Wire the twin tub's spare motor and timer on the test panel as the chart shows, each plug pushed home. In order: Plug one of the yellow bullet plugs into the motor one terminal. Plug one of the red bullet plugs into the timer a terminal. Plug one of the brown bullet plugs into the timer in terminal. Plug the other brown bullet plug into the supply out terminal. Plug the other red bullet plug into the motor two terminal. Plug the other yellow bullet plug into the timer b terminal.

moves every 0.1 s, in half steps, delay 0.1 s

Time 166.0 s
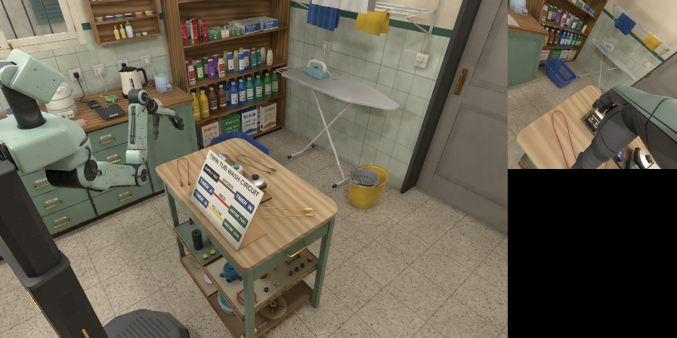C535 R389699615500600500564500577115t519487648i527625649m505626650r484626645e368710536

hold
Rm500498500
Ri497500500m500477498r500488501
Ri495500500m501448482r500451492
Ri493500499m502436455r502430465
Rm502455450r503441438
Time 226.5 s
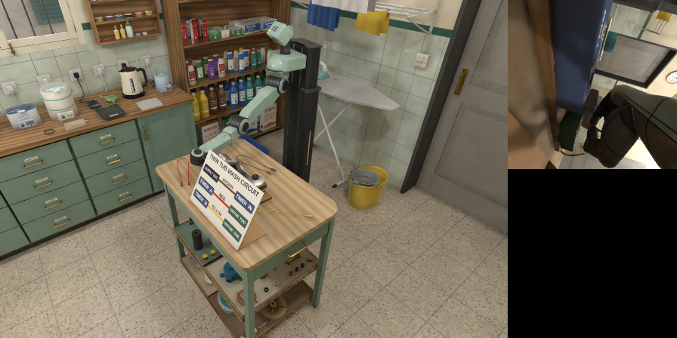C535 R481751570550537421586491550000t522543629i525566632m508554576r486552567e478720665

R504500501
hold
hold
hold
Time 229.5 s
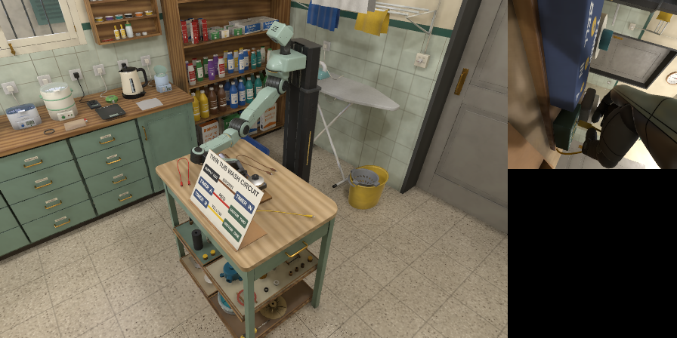C535 R482748570550536421586491550004t523540629i524574630m508552589r487548579e479723666

hold
Rt499502500i500498501
R500500498t500504500i501496501
Ri501495500
Rt500504500i501494500
R502502500t500503500i500494500
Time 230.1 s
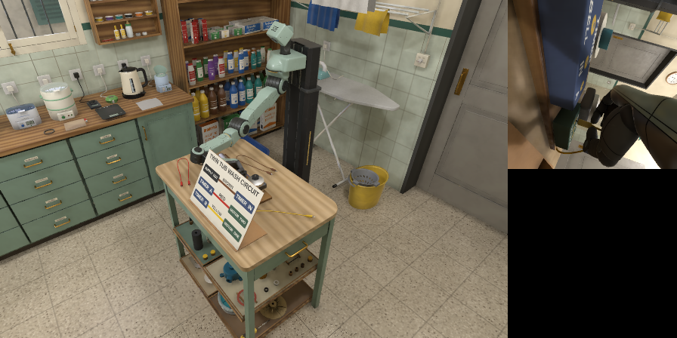C535 R482748570550536421586491550000t522543629i525570631m508552589r487548579e479722666

Rt500499499i500499499
Rt501505496i501494496m500500498r500500498
Rt502512492i502489492m500500496r500500496
Rt503517491i503485491
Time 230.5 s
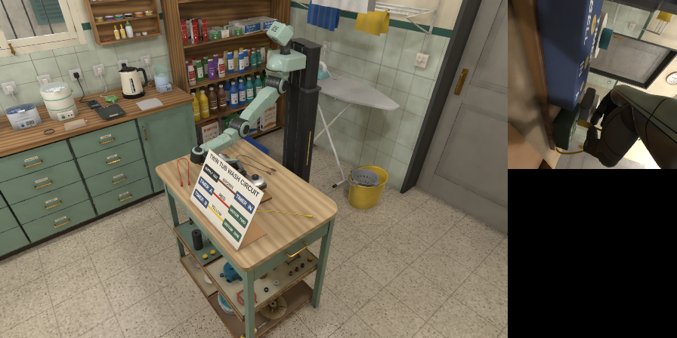C535 R482748570550536421586491550000t522543628i525567630m508552589r487549579e479723666

Rm500500496r500500496
Ri503485491m500500496r500500497
Rt503517491i503485491m500500496r500500497
Rm500500496r500501497
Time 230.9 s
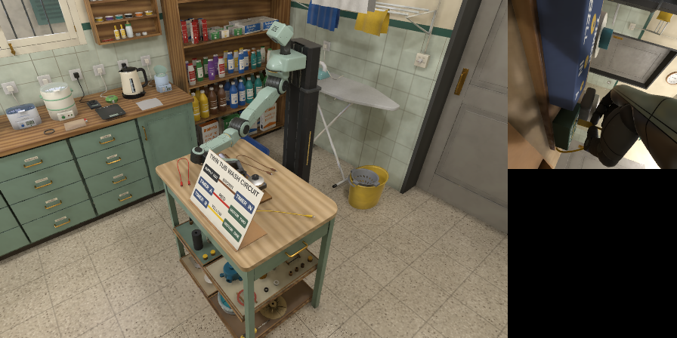C535 R482748570550536421586492550000t522544628i525566630m508552584r487549574e479723666

Rm500500496r500501497
hold
Rt503517491i503485492m500501497r500501497
Rt504520488i504482489
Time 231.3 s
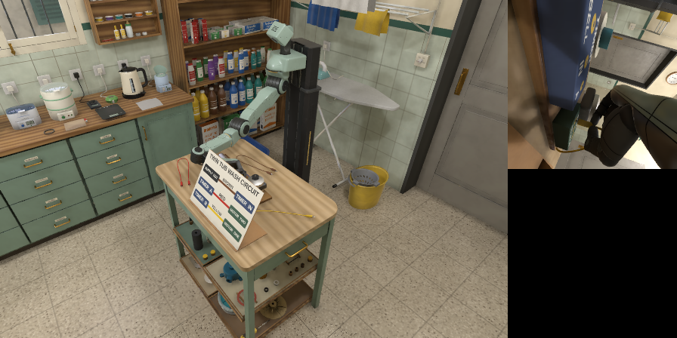C535 R482748570550536421586491550000t521545628i525565629m508552579r487550570e479723666

R498506500t504522486i504480487m500501498r500501498
R498510500t505523485i505479486r500501499
R498514500m500501499
R498516500
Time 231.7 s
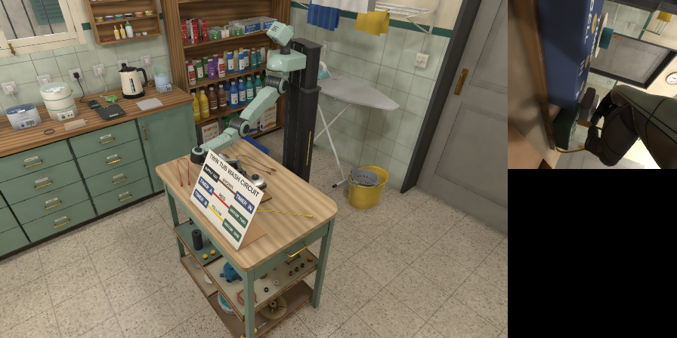C535 R482748570550535421586492550000t521546628i525565630m508554576r486551568e479722666

R498518500
R498522500
R496524499
R496520499
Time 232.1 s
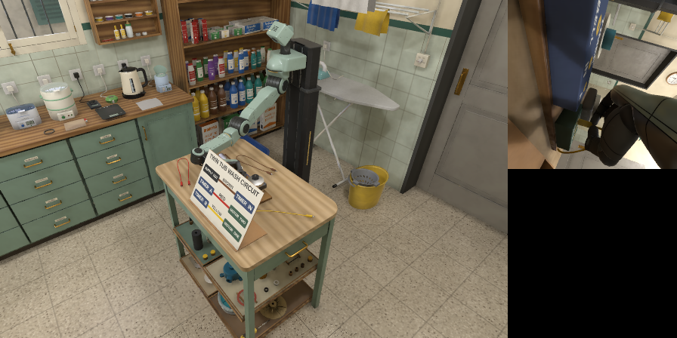C535 R482750570550535421586492550000t521546628i525565630m508554576r486551568e479721666

hold
hold
R498514500
R500508502
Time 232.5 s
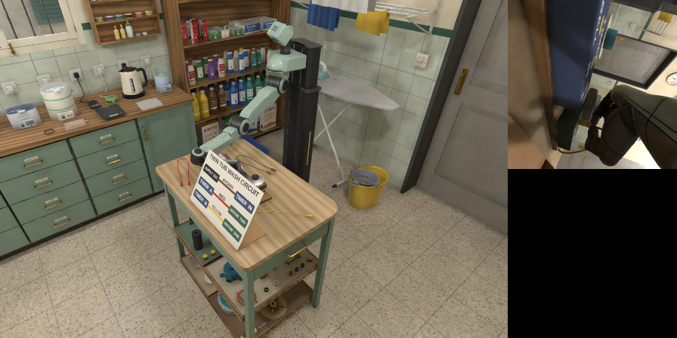C535 R482750570550535421586492550000t521546628i525566630m508554576r486551568e479720665

R500502502
R500500502
R500498502
hold
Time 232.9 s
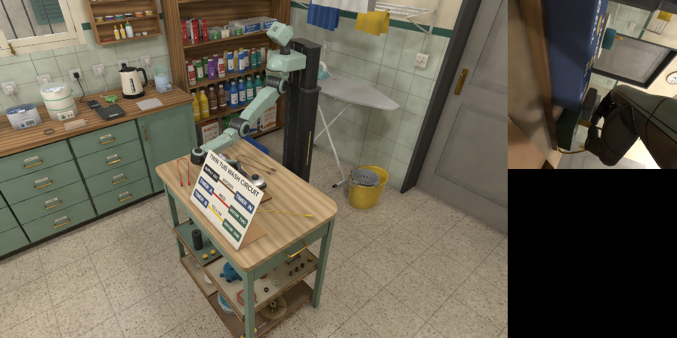C535 R482750570550536421586491550000t521546629i525565630m508554576r486551568e479722666

hold
Rt504521487i504481488m500499501r500500501
R500500502t503511493i502491494m500499506r500498505
Rt501498498i500504499m500500507r500500508
Rt501494500i499508500m500499507r500498510
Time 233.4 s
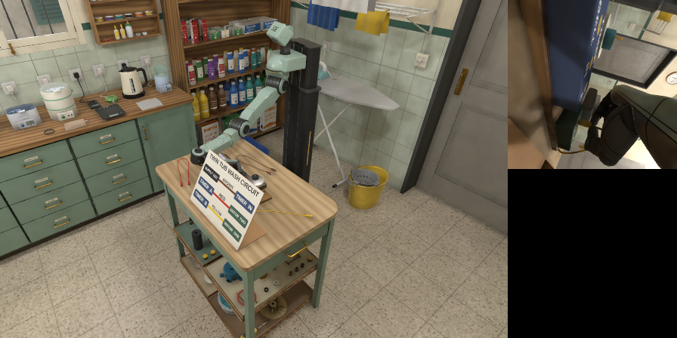C535 R482749570550535421586491550000t521545629i525565630m508553579r487550571e479723666

Rt501494500i499509501m500500503
Rt501494501m500500503
Rt500498501i499502501m500500506
Ri500499500r500500501
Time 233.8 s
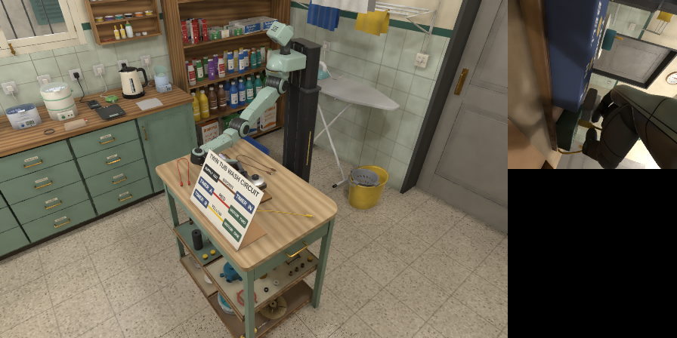C535 R482750570550536421586491550006t523538629i524574630m508553585r487549579e479723666

R500500500t500501500m500500503
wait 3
R498500502
R497498506
R492494511
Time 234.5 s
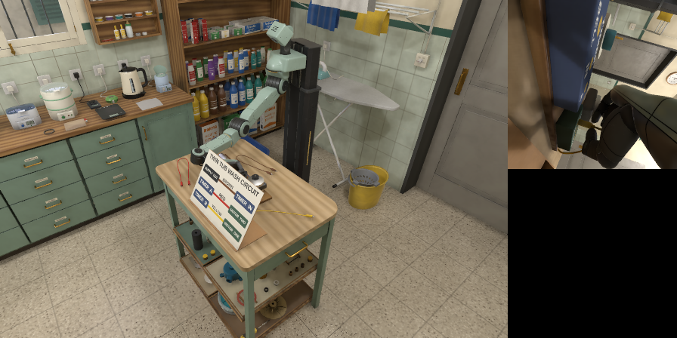C535 R482750570550536421586491550005t522539629i524573630m508553589r487549580e479723666

R487492516502502500500
R482482524504506501500
R475472533506510499500
R468460540510514498500
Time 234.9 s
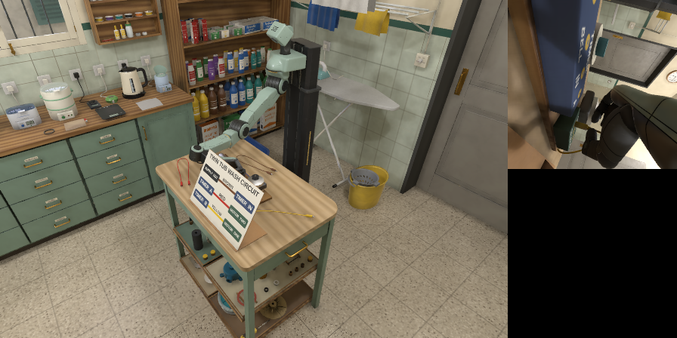C535 R479747574548537420587491548005t522539629i524573630m508553589r487549580e479729669

R463452543515520496500
R459444544517526492500
R454432548520532487500
R448426549523536483500
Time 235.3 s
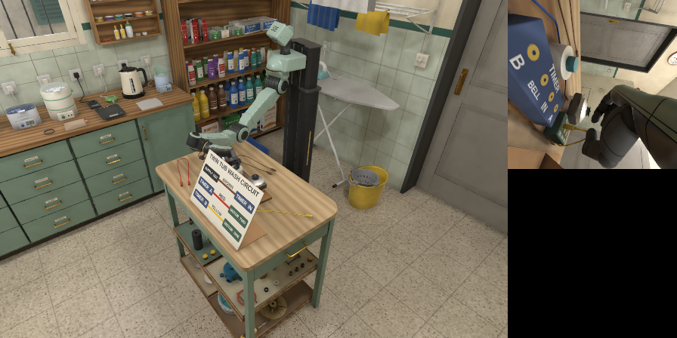C535 R471737583536545418593484532005t522539629i524573630m508553589r487549580e477738677

R447428545523540481500
R447432541523540481500
R447440532523542479500
R446450522525544480500
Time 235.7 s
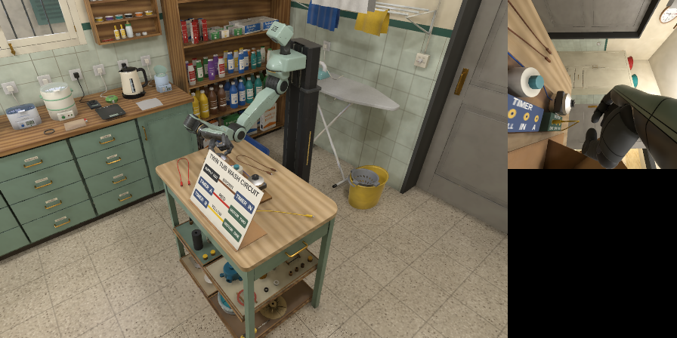C535 R459722594518556419595469499005t522539629i524573630m508553589r487549580e472741685

R447460514527542480500
R447466506531540482500
R447474502533540483500
R448476498533538481500
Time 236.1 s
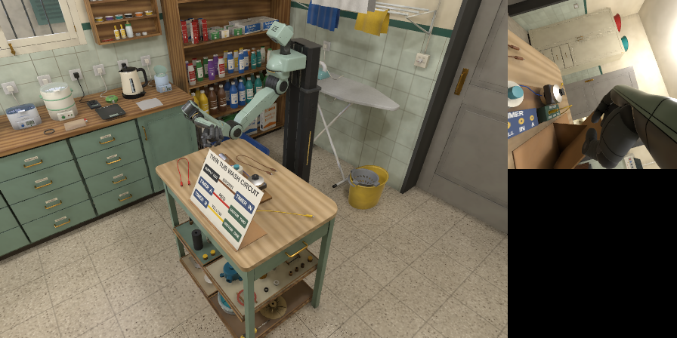C535 R446713598503572430583459461005t522539629i524573630m508553589r487549580e467737687

R446478496535538479500
R446482496534538479500
R446484498532536476500
R446488498530536476500
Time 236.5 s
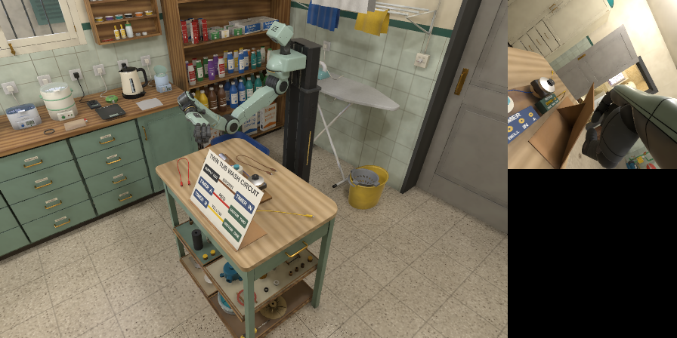C535 R434709598499587451559461430005t522539629i524573630m508553589r487549580e462726685

R448500498528538478500
R452516499524540477500
R456532499522542477500
R459550502519546479500
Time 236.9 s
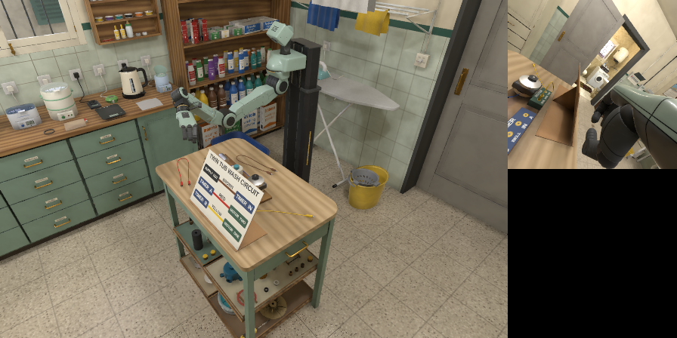C535 R423709599507595470529469409005t522539629i524573630m508553589r487549580e459717684

R463568505515548482500
R467580505511550481500
R471586506511550481500
R471590506509550481500
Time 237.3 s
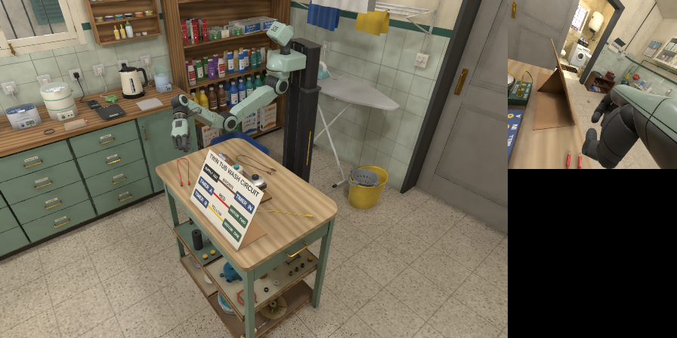C535 R414723600514596478489479403005t522539629i524573630m508553589r487549580e461724685

R471592506505552482500
R473590508505550482500
R476582509503544482500
R479572507500538486500
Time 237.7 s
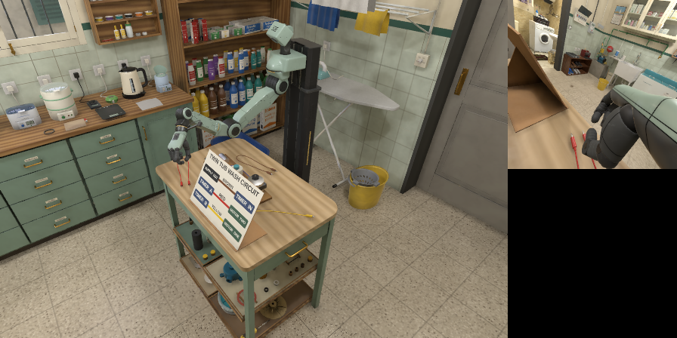C535 R408742602520595476450488414005t522539629i524573630m508553589r487549580e466737689

R481560505500532488500
R487546504499524492500
R491530503499516496500
R496518501499510496500
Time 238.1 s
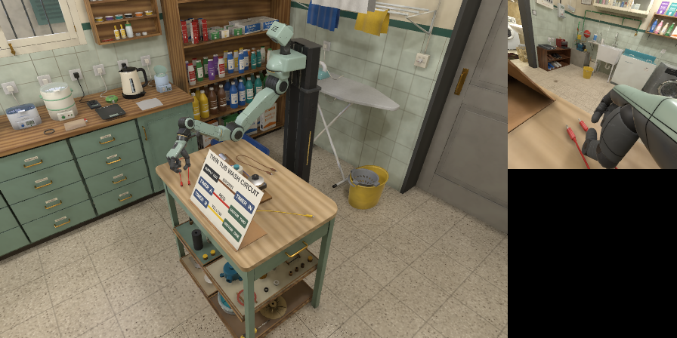C535 R404755603523592470430494429005t522539629i524573630m508553589r487549580e470745691

R498508500500504498500
R500502500
hold
hold
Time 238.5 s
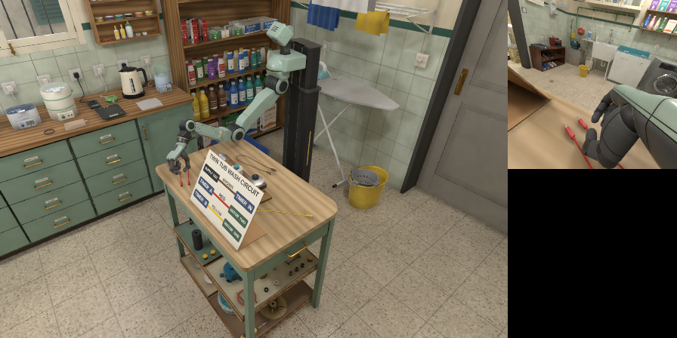C535 R403758603523592468426495432005t522539629i524573630m508553589r487549580e470746692

hold
R499506494t500497500i500504500
R498512486500502500500i499504500
R498520473500506500500t500497500
R497526465500506502500
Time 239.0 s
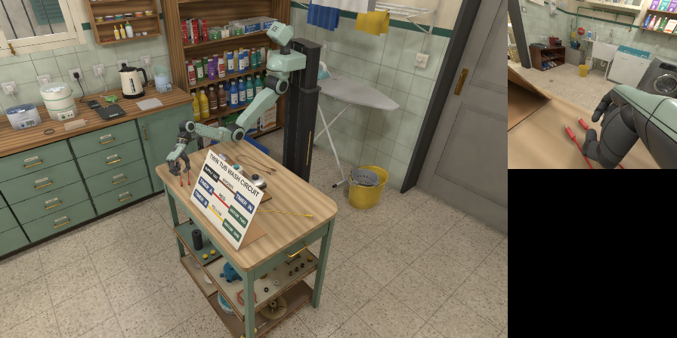C535 R403759602523592468426495433008t522537629i524576630m508553589r487549580e471746691

R499530465500506502500
R498528473500506500500
R500526486
R501524496
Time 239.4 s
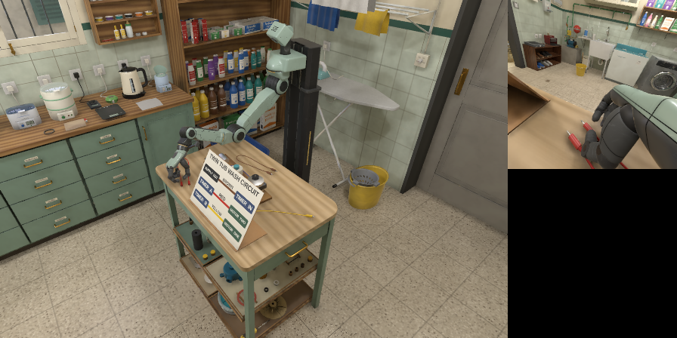C535 R402765595522592467423496436010t522536629i523577631m508553589r487549580e472745688

R500522500
R500518500
R500514500
R500510500
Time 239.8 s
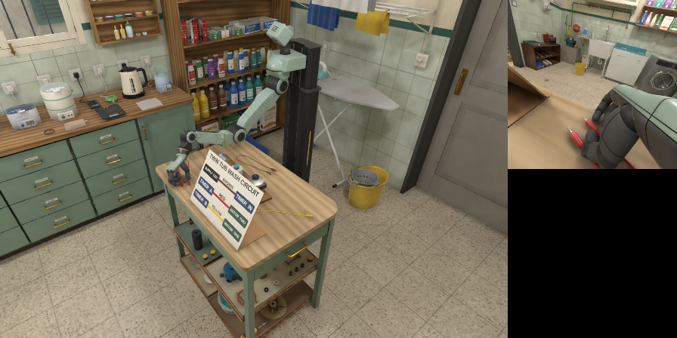C535 R402770594522592467423495436010t522536629i523577631m508553589r487549580e473746688

hold
hold
Rt499500501i500499500
Rt499504500i500496500
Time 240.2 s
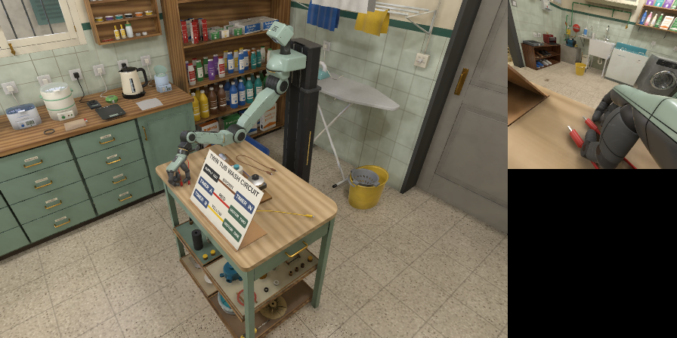C535 R402770594522592467423495436010t523536628i523577631m508553589r487549580e473746688

Rt499505500i501495500
Rt499504500i501495500
R500510498i500495500
Ri500495500
